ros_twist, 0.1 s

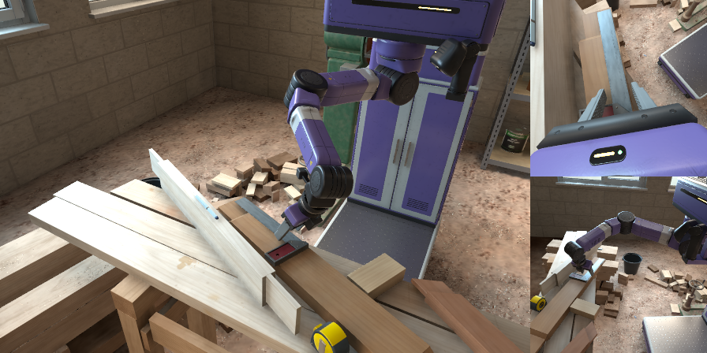R 873 -93 73, -19 -46 -87, -92 39 0, 56. Camera 1633 261 781, -73 -41 -54, -50 87 1

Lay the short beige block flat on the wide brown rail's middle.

twist: {linear: {x: 0.001, y: 0.098, z: 0.057}, angular: {x: 0.10, y: -0.07, z: 0.58}}
gripper: {position: 0.096}
